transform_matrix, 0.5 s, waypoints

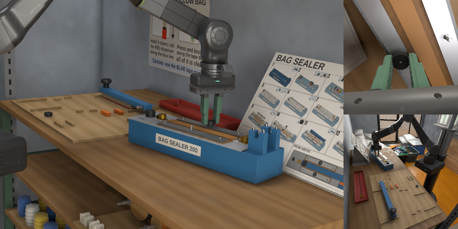R 549 -399 99, 0 0 -100, -91 42 0, 23. Base. Camera -607 -1275 461, 73 64 -24, 67 -75 4
matrix: -0.418 -0.909 0.004 0.549 -0.909 0.418 0.004 -0.399 -0.005 -0.002 -1.000 0.099; gripper: 0.023
base: 0.000 0.000 0.000

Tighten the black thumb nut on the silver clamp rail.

matrix: -1.000 -0.024 0.004 0.548 -0.024 1.000 0.003 -0.399 -0.004 0.003 -1.000 0.099; gripper: 0.000
